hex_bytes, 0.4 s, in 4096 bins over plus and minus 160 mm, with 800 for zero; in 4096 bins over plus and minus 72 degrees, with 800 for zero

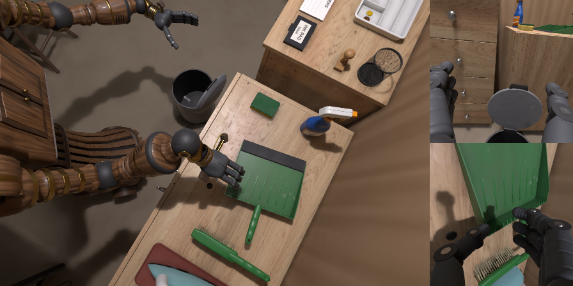R 44 834 56, 53 78 -33, 74 -62 -27, 32, tips 0 -26 145, 23 24 146, 0 24 146, -23 24 146. L -136 993 687, 83 7 -55, -55 -1 -84, 126, tips 0 76 145, 23 -74 147, 0 -74 147, -23 -74 147. Camera 1740, -1 98 20, 100 1 0

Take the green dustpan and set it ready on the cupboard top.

8316A39BF800800800BF0800800800800800800800800800800800800800800800800800800000800800800800800800800800800800800800
